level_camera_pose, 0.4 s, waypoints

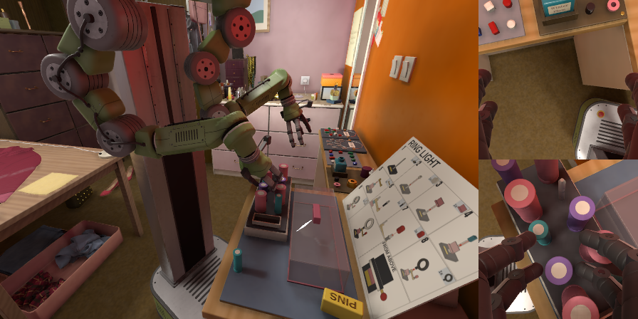R 76 383 604, 35 84 42, 76 0 -65, 41, tips 18 -29 146, 18 28 147, -18 25 146, -18 -25 146. L 261 345 895, 39 91 -17, -46 4 -88, 126, tips 18 74 147, 18 -74 147, -18 -74 147, -18 74 147. Base. Camera 495, -1 45 89, 100 3 0
R519596401535584542576500435041t500500500i500500500m500500500r500500500 L565586474539591483454504412126t500500500i500500500m500500500r500500500 B500500500

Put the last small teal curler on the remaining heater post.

R519595401535584542576500435042m500504501r500496501
